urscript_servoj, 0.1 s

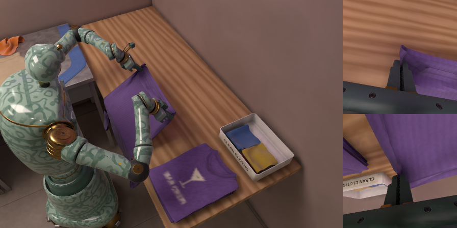R joints 79 44 -58 119 84 -116 -80, 581 -202 964, 63 -1 -78, 2 100 0, 3. L joints 104 49 -90 119 84 -94 101, 578 197 960, 62 0 -79, -1 -100 0, 4. Torso joints 234. Base. Camera 247 -980 1984, 26 59 -77, 90 -43 -3
servoj([1.3771, 0.7701, -1.0142, 2.0794, 1.4700, -2.0180, -1.3970]) # right
rq_move(247) # right
servoj([1.8224, 0.8579, -1.5624, 2.0814, 1.4650, -1.6405, 1.7687]) # left
rq_move(247) # left
set_torso([0.234])
set_base([0.000, 0.000, 0.0000])

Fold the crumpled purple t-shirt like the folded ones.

servoj([1.3764, 0.7711, -1.0137, 2.0807, 1.4687, -2.0173, -1.3981]) # right
rq_move(253) # right
servoj([1.8230, 0.8574, -1.5628, 2.0822, 1.4644, -1.6424, 1.7723]) # left
rq_move(253) # left
set_base([0.019, 0.000, -0.0001])
